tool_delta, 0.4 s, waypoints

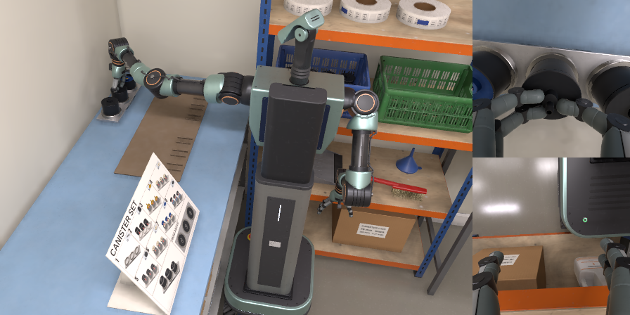R 517 1544 1389, 0 100 1, -99 -1 17, 126, tips 0 -75 146, 12 74 147, -12 74 147. L -519 1144 1771, -17 98 7, -13 5 -99, 12, tips 0 15 126, 12 -16 127, -12 -12 130. Base. Camera 2070, 2 66 75, 100 -3 0

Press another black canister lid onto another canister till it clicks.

R500502499501501500500 L503500508499501500488t500499501i500504502m500503499 B500500500
